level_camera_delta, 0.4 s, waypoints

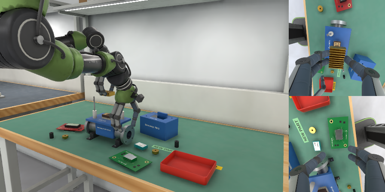R -66 272 766, -2 100 -1, -66 -2 -75, 56, tips 0 -37 146, 12 36 146, -12 36 147. L -163 179 946, 1 100 0, 53 0 85, 33, tips 0 25 144, 12 -25 146, -12 -25 146. Base. Camera 404, 0 21 98, 100 0 0

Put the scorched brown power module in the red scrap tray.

R461400574500492500501t500500500i500500500m500500500 L444478518500493501485t500486496i500510497m500510497 B500500500
